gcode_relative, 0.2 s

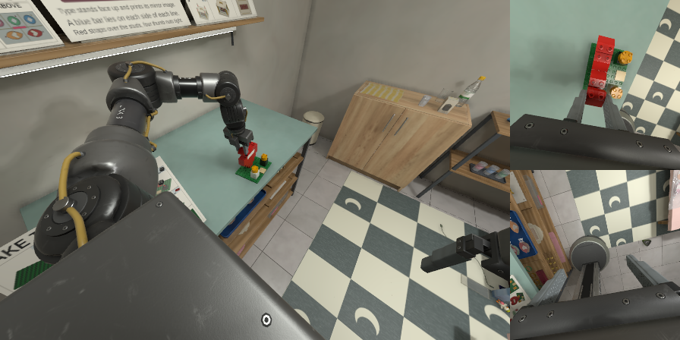R 346 -154 350, 0 0 -100, 0 -100 0, 110. L 517 481 150, 21 4 -98, 18 -98 0, 31. Base. Head 40 47. Camera 111 75 645, 52 43 -74, 64 -77 1

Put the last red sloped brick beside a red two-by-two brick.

T2 G91 G1 X-1.3 Y0.7 Z-4.6 A0.0 B0.0 C0.0 S0.5
